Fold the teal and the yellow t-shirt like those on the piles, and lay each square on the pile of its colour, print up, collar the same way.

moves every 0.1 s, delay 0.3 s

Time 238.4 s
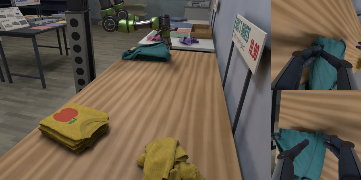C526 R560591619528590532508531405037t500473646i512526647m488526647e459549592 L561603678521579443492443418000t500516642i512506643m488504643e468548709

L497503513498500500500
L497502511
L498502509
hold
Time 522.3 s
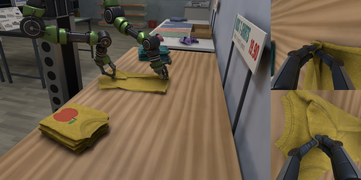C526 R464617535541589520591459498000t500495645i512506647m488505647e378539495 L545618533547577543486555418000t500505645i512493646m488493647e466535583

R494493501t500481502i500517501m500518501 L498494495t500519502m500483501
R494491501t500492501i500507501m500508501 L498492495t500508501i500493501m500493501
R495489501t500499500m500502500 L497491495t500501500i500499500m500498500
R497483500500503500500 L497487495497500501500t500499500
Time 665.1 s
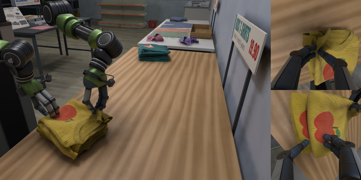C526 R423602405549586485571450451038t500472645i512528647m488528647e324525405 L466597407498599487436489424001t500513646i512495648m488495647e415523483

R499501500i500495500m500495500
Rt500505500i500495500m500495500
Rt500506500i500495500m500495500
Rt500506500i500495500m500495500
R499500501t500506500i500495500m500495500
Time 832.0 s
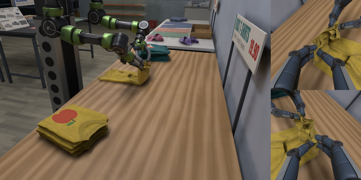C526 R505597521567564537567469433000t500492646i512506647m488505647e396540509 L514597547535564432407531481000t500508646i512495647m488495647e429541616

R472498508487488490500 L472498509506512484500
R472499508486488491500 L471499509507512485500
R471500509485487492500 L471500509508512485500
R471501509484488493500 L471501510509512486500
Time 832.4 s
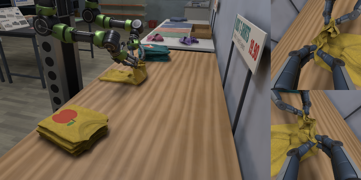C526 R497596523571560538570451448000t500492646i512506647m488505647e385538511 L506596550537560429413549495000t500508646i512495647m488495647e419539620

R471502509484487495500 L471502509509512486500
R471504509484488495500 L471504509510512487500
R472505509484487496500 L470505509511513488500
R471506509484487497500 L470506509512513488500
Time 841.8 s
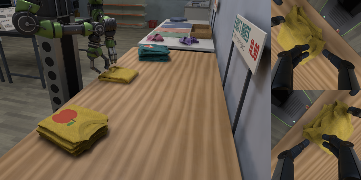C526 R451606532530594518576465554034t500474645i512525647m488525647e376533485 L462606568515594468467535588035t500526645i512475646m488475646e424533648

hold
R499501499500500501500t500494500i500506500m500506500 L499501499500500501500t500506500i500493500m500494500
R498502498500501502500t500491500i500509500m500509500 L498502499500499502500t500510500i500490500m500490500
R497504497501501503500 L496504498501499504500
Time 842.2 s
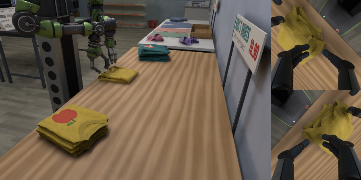C526 R451606532530594518576465554034t500474645i512525647m488525647e376533485 L462606568516594469467535588035t500526645i512475646m488475646e424533647

R496506496501501504500 L495506497501498505500m500495500
R495507496502501505500i500502500 L494506496501498505500
R495507495502501505500 L494506495501498505500
R495506496502501504500 L495506497501498505500
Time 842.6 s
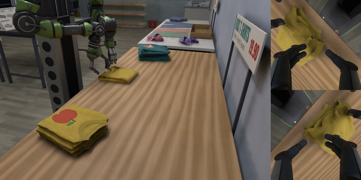C526 R450607531528594519578467554050t500466645i512533647m488533647e376533486 L461607568513594469465533587053t500536645i512466646m488466646e424533646

R496504496501501503500 L496505497
R497503498 L498503498500499503500
L499501499
R500500500500500501500
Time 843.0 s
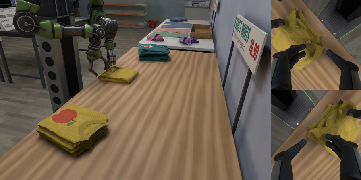C526 R448609530523595520580469552051t500465645i512533647m488534647e375533488 L459609567508595471461530587054t500536645i512465646m488465646e425534644

R500500500
hold
hold
R500502500 L500502500
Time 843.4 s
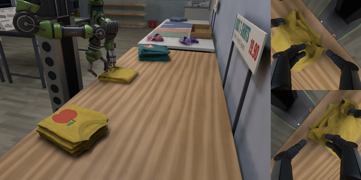C526 R448610529522595520580470552051t500465645i512533647m488534647e375533489 L459610566507595470460530587054t500536645i512465646m488465646e425535643

R500504500 L500505500
R500508500 L500508500
R500511500 L501511500
R500513500 L501513500
R500513500 L501514500
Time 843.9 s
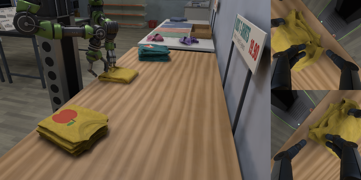C526 R448610529522595520580471552051t500465645i512533647m488534647e375534489 L459610566507595470460530587054t500536645i512465646m488465646e425535643

R500513500 L501514500
R500513500 L501513500
R500512500 L501511499
R500509500 L501509499
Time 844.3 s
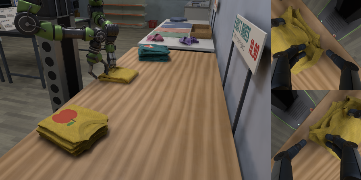C526 R448615529522595520580471552051t500465645i512534647m488534647e376534490 L460615566507595470460530587054t500536645i512465646m488465646e425535642

R500506500 L500505500
hold
hold
Rt500498501 Lt500501501
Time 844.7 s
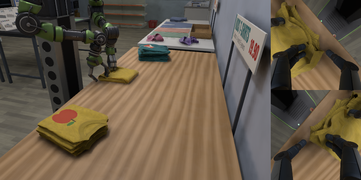C526 R448618529522595520580471552051t500466645i512534647m488534647e377534490 L460618566507595471460530587054t500536645i512465646m488465646e425535641

hold
Rt500497501 Lt500502501
Rt500504501i500495500m500495500 L501503499t500496500i500505500m500505500
R501503501 L501503498
R502503502t500505500i500495500m500495500 L501504497m500505500
R503503502t500505500i500495500m500495500 L502503497t500496501i500505500m500505500
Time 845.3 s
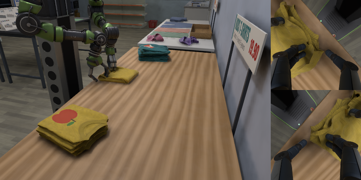C526 R448618529521596520580471552049t500467645i512533647m488533647e377534490 L460618566507596471460529587052t500534645i512466646m488466646e425536641

R504503502t500505500i500495500m500495500 L502503497m500505500
R503503502i500495500m500495500 L502503497t500496501i500505500m500505500
R503503501t500504501i500495500m500495500 L501503497t500496500i500504500m500505500
R502503501t500504501i500495500m500495500 L501504496t500496500i500504500m500505500
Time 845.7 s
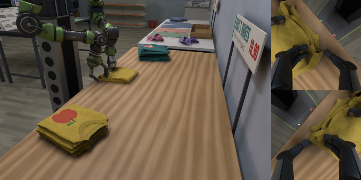C526 R449619530522596520580471552037t500474645i512527647m488528647e378535490 L460618566507596471460529587040t500529645i512472646m488472646e426536640

R502503501t500504501i500495500m500495500 Lt500496500i500504500m500505500
R503503501t500504500i500494500m500494500 L502503497t500497501i500504500m500505500
R503503502t500505500i500494500m500494500 L502503497t500497501i500504500m500505500
Rt500505500i500494499m500494499 L502503497t500497501i500504500m500505500
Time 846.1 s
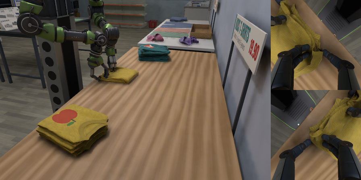C526 R449619530522596520580471552026t500480645i512522647m488523647e378535491 L460619565507595471460529587029t500523645i512476646m488478646e426536639

R502503501t500504500i500494499m500494499 L502503497t500497501i500504500m500505500
Rt500504501i500494500m500494500 L501503497t500497501i500504500m500505500
R501502501t500505500 L501503497t500497501i500504501m500506500
R501502501t500505500i500495500m500494500 L501502497t500496501i500504501m500506500
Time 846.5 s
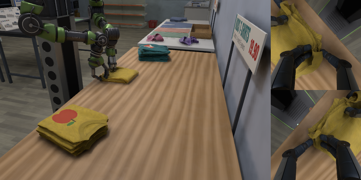C526 R450619531522595520580470552016t500485645i512517647m488518647e379535491 L461619564507595471460529587020t500518645i512481646m488482647e427536639

Rt500506499i500494499m500493499 L501502497t500496500i500505500m500506499
R501503500t500506499i500494499m500493499 L501502497t500496500i500506499m500507499
R501503501t500506500i500499500m500497499 L501502497t500495500i500506499m500507499
R501503501t500506500 L501502497t500495500i500506499m500507499
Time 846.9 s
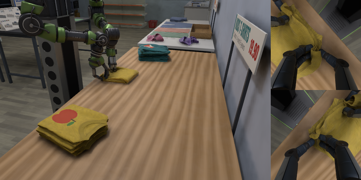C526 R451619531523595521580470552009t500489646i512514647m488515648e379535491 L461619563507595471460530587011t500514645i512485647m488486647e427537638

R501503501t500513493i500489496m500487495 Lt500499500i500506500m500501499
Rt500524485i500478491m500477490
Rt500531477i500471486m500470485 Lt500500499i500507499
Li500508499
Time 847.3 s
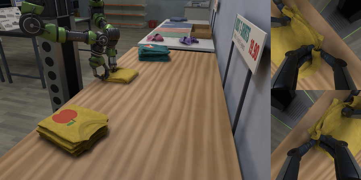C526 R451619531523595521580470552003t500494646i512514647m488514647e380535491 L461619563507595470460530587007t500512646i512489647m488488647e427537638

Lt500499500i500503499
Rt500529479 L500502500t500486494i500512494m500510496
Lt500475486i500521488m500519491
Lt500467479i500528484m500526487
L500502501501500500500t500469480
Lm500524488
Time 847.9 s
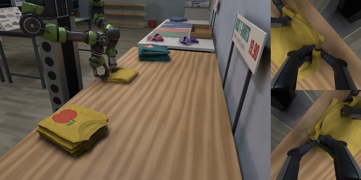C526 R452619532523595521580470552000t500495644i512512646m488512646e380536491 L462619562507595470460530587003t500510644i512492647m488490646e427537637

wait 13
R499496499501501498500 L500495501498500498500
R500489499502503495500 L500488501495499496500
R501480498504505491500 L502479501491497494500
R503472498507507488500t500528480i500475487 L503472500488494493500
R505469497509508486500 L505469500485492494500
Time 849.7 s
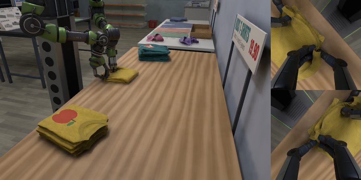C526 R452619531524595521580469551000t500495644i512511646m488511646e379535491 L462619562508595470460531586002t500510644i512492647m488490645e427536639

R507469497511508486500 L507468499483492495500
R509470496512509487500 L510469498482491496500
R510471495512509488500 L512471498483491497500
R508479496 L510479498
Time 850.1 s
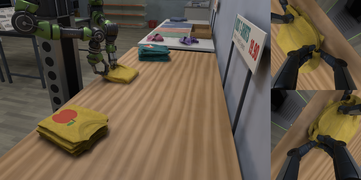C526 R453610531537589526579455542000t500496643i512510646m488510646e369531488 L463610562517589458458545579002t500510644i512492647m488490646e421533647

R505488498505504495500
L502496499498499499500
Lm500524487
hold
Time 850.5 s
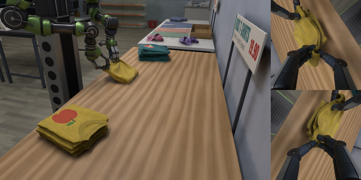C526 R456601530550581532576442529000t500496643i512510646m488510646e362527491 L467601561524581446453558566002t500510644i512492647m488490646e415529650

hold
hold
hold
R499501500
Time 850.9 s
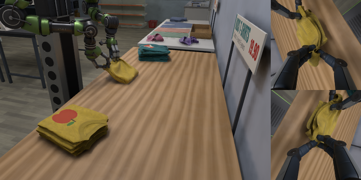C526 R457601530551579533575440528000t500496643i512510646m488510646e361527491 L467601561524580445453559565002t500510644i512492647m488490646e415529650

hold
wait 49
R507490498503504497500 L507490498495496500500
R514480496507508495500 L514481496491491500500
R520473493510512493500 L521473494487487501500
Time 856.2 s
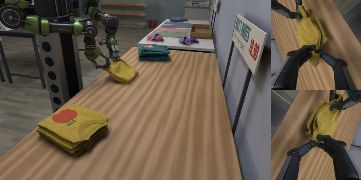C526 R457601530551580533575440528000t500496643i512510646m488510646e361527491 L467601561524580445453559565002t500510644i512492647m488490646e415529650

R524471492512514493500 L524471493486486501500
R526471491512515494500 L526471493486486502500
R528471491512515494500 L527471492487486502500
R528472491512514495500 L529472491487485502500
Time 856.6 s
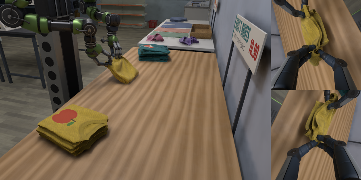C526 R462594528559573534574434514000t500496643i512510646m488510646e358526498 L472594559530573439446566552001t500509644i512492647m488490646e409528648

R529472491512514495500t500527481 L529473491487485502500
R529473490512514495500 L529473491487485502500
R530473490512514494500 L528473491487486503500
R530474490512513494500 L528473491487487503500
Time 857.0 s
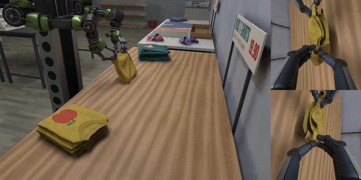C526 R471585525569565533570429492000t500497643i512510646m488510646e360528507 L482584556539565435437571533001t500509643i512492647m488490646e404529641

R529474491511513495500 L528473491488488502500
R529472491510512495500 L528472491489489501500
R528472492508510496500 L528472491491490501500
R524475493506508496500 L524476493493492500500
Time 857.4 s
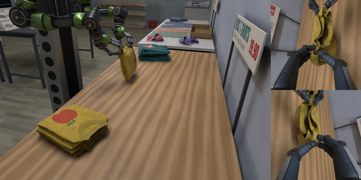C526 R481576522577556529563428473000t500497643i512510646m488510646e364530512 L491575554548557433432572512001t500509643i512492647m488490646e404531635

R518480494504506497500 L519480494495494500500
R511488496 L511488497497496500500t500472482
hold
R501498500
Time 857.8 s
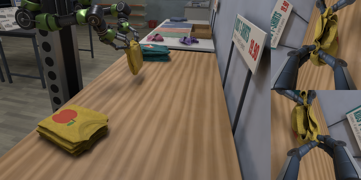C526 R490567520582551525557428461000t500497643i512510646m488510646e369532513 L500567551554551433431572499001t500509643i512492647m488490646e407533631

hold
hold
hold
hold
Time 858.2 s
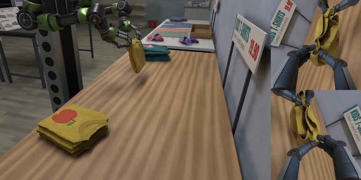C526 R491566519583550525556428459000t500497643i512510646m488510646e370533513 L501566551555550433431572497001t500509643i512492647m488490646e408534630

hold
R500499500
hold
hold
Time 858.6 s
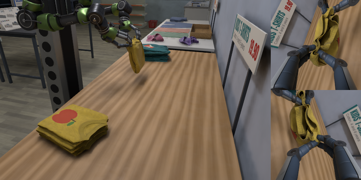C526 R491566519583550525556428459000t500497643i512510646m488510646e370533513 L501566551555550433431572497001t500509643i512492647m488490646e408534630

hold
R500495500e500496500 L500496500e500496501
R500488500e500489500 L500488500e500488501
R500478500e500480500 L500478500e500480500
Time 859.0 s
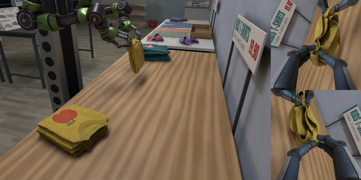C526 R491566519583550525556428459000t500497643i512510646m488510646e370533513 L501566551555550433431572497001t500509643i512492647m488490646e408534630

R499471500e500475500 L499470500e500474500
R499468500e500473500 L499467500e500472500
R499469500e500472500 L499468500e500472500
R499475500e500472500 L500474500e499472500
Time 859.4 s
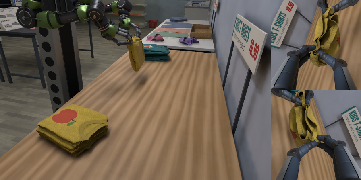C526 R491560519583550525556428459000t500497643i512510646m488510646e370528513 L501560551555550433431572497001t500509643i512492647m488490646e408529630

R500484500e500478500 L500484500e499478500
hold
hold
hold
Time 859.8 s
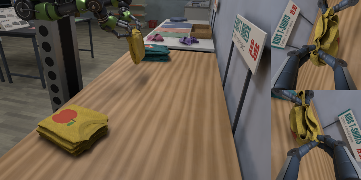C526 R491551519583550525556428459000t500497643i512510646m488510646e370519513 L501551551555550433431572497001t500509643i512492647m488490646e408520630

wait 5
B500496499
B499489496
R499499499 B498480493
B497471490
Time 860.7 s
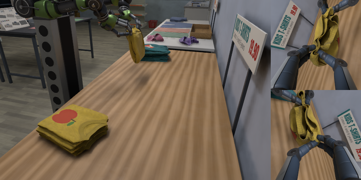C526 R491551519583550525556428459000t500497643i512510646m488510646e370518512 L501551551555550433431572497001t500509643i512492647m488490646e408519630

B496463488
B495456485
B494449483
B493443481
